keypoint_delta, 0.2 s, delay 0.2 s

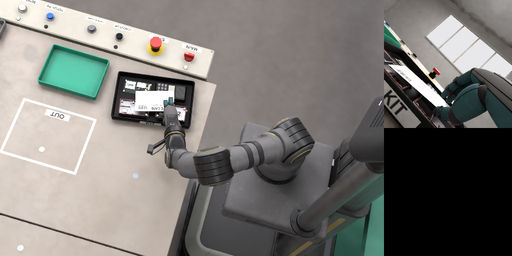R 90 1664 789, -5 78 62, -6 -63 78, 17, tips 13 25 104, 17 54 105, 3 55 105. Camera 1708, 9 91 40, 99 -10 0

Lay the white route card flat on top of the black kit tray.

R501435486502518472500502503t500490500i500510500m500509500
